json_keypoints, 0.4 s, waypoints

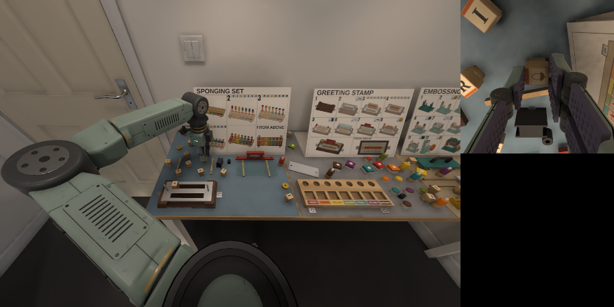R 710 117 41, 0 0 -100, 97 -23 0, 24. Base. Head 0 46. Camera 237 0 539, 70 0 -72, 0 -100 0
{"arm": {"points": [710.3, 117.3, 161.0, 688.9, 122.2, 41.0, 731.5, 112.4, 40.9]}, "base": [0.0, 0.0, 0.000], "head": [-0.001, 0.799]}

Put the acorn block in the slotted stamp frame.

{"arm": {"points": [710.2, 117.3, 169.0, 691.3, 121.7, 49.0, 729.1, 113.0, 48.9]}}
